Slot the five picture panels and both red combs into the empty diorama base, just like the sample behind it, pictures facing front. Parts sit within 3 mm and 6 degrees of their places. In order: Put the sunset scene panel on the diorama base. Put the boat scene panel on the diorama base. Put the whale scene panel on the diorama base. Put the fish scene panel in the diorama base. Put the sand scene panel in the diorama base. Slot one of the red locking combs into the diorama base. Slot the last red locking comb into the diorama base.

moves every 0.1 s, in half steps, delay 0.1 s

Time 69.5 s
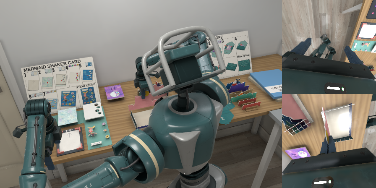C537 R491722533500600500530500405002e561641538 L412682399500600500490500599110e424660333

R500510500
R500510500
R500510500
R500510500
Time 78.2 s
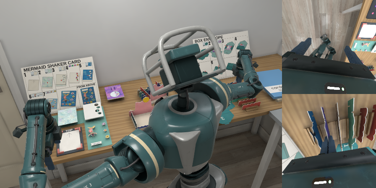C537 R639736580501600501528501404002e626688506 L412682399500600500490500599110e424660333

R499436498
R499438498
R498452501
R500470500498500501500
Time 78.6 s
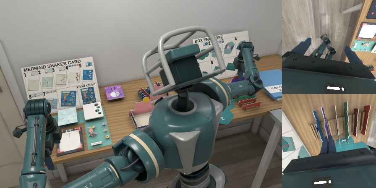C537 R639722580501600502528501404002e626685508 L412682399500600500490500599110e424660333

R502486499
hold
hold
R497490499
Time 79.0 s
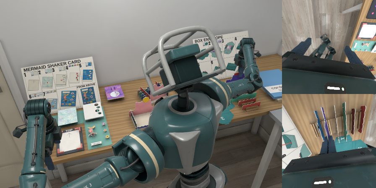C537 R639719580500600501528501404002e626684508 L412682399500600500490500599110e424660333

R489476497
R466468490
R440468480e507510484
R418476471e508516479
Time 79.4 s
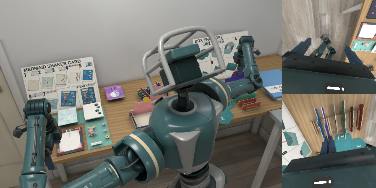C537 R634714578501600501528501404002e626685507 L412682399500600500490500599110e424660333

R405486465e508516479
R397492463e509508483
R397492463498500501500e507500489
R395492464e503492498
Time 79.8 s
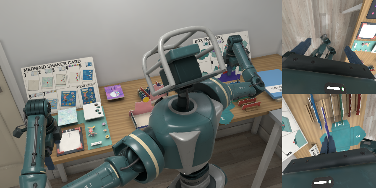C537 R613711571501600502528501404002e628687503 L412682399500600500490500599110e424660333

R395492464e499492505
R395492464e494492513
R395490464e488490523
R394490465498498501500e487484529
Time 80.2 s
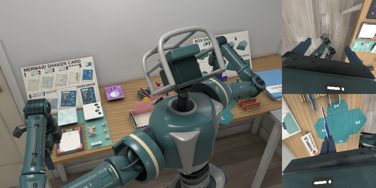C537 R590709563501600501528501404002e627685506 L412682399500600500490500599110e424660333

R394492465e484478532
R395492464e480468537
R394490465
R394490465
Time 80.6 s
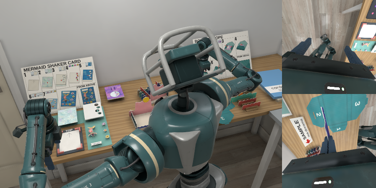C537 R568707554501600501529500404002e623678514 L412682399500600500490500599110e424660333

R393490463
R393492463
R394490465501500502500
R394490465
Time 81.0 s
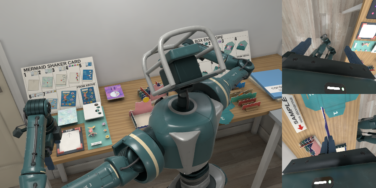C537 R545705546501600500529500404002e612665525 L412682399500600500490500599110e424660333

R391490464e424418544
R393492463
R394490465
R393490463
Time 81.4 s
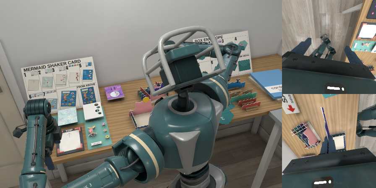C537 R522703538501600501529500404002e594648534 L412682399500600500490500599110e424660333

R390492462499498503500
R393500463e392442505
R401516465e396456500
R429552477
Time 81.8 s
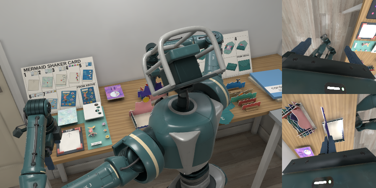C537 R500703530501600500530500405002e571636536 L412682399500600500490500599110e424660333

R461586488
R485596497
R494588501
R498564501e478506501
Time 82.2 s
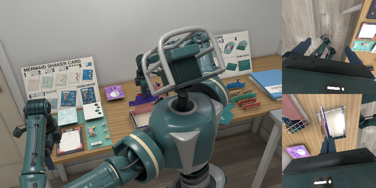C537 R492720528500600500530500405002e562641538 L412682399500600500490500599110e424660333

R500540500
R500516500
hold
hold
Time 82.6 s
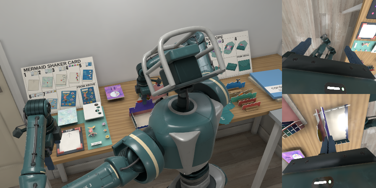C537 R492727528500600500530500405002e560640538 L412682399500600500490500599110e424660333

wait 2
R500502500
R501504502
R501506502
R501504502
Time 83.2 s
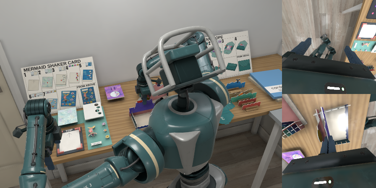C537 R493728528500600500530500405002e559641538 L412682399500600500490500599110e424660333

R503506501
R503508501
R500510500
R500510500
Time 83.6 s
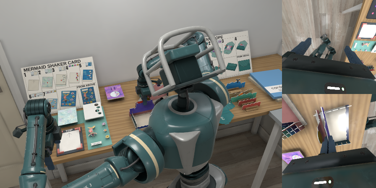C537 R493729528500600500530500405002e559641538 L412682399500600500490500599110e424660333

R500510500
R500510500
R500510500
R500510500
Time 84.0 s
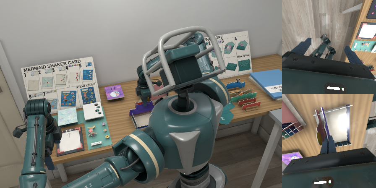C537 R493732528500600500530500405002e559642538 L412682399500600500490500599110e424660333

R500510500
R500510500
R500510500
R500510500
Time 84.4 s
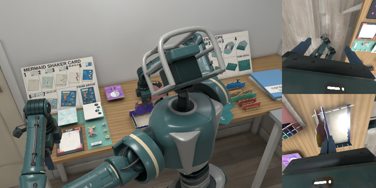C537 R493734528500600500530500405002e558643539 L412682399500600500490500599110e424660333

R500510500
R498512501
R498510501501500502500
R500510500
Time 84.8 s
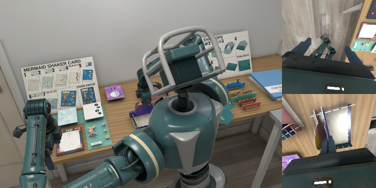C537 R493736528500600500530500405002e557644539 L412682399500600500490500599110e424660333

R500510500
R500510500
R500508500
hold
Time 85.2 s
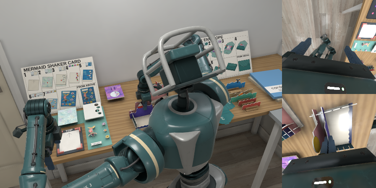C537 R493738528499600500530500405002e556645539 L412682399500600500490500599110e424660333

hold
hold
R500502500500500500510
R500502500500500500507
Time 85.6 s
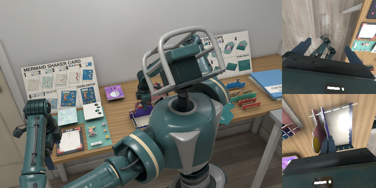C537 R493738528500600500530500405006e556645539 L412682399500600500490500599110e424660333

hold
hold
R501492502
R500482500
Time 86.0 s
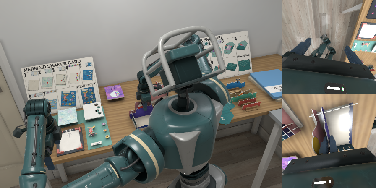C537 R493738528500600500530500405007e556644539 L412682399500600500490500599110e424660333

R500460500
R500436500
R507416500
R519406505
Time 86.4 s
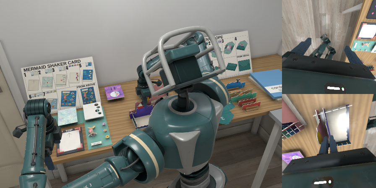C537 R493725528499600500530501405007e561639537 L412682399500600500490500599110e424660333

R543424519499500498513
R574460531e593512497
R594490542
R602504544500502500500
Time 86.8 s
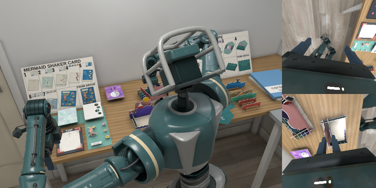C537 R508714534500600500530500405020e580640536 L412682399500600500490500599110e424660333

R601506543
R602508544
R602510544
R601510543
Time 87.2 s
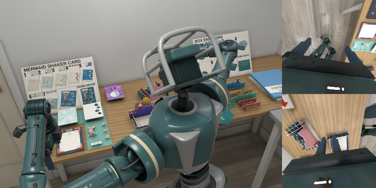C537 R529716544498600500530501404020e604654530 L412682399500600500490500599110e424660333

R603508542498500497500
R603508542
R601510543501502497500e546594452
R601510543e535578452
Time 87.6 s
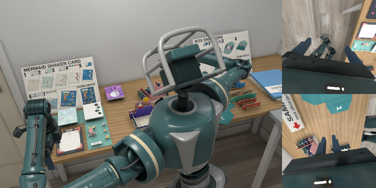C537 R551717553498600500529500404020e617677520 L412682399500600500490500599110e424660333

R604510543e528564453
R602508544e522538462
R604508543499500498500e524514465
R601506543e522500471
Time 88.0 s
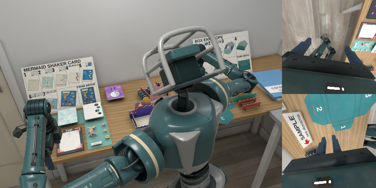C537 R573719562499600500529500404020e623687511 L412682399500600500490500599110e424660333

R602508544e516502477
R602508544
R602506544
R602506544502502499500
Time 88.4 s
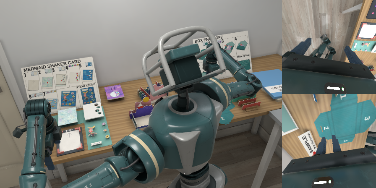C537 R595721572499600500529500404020e625688507 L412682399500600500490500599110e424660333

R602506544
R601506545
R601506545
R600508544
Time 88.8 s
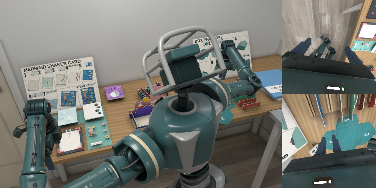C537 R617722581499600499528500404020e625686509 L412682399500600500490500599110e424660333

R592512543
R585516538
R564520530
R536520518
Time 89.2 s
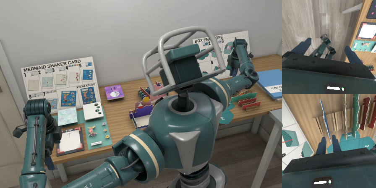C537 R634726589499600499528500404020e621679516 L412682399500600500490500599110e424660333

R515516510
R507508505
hold
R501498502
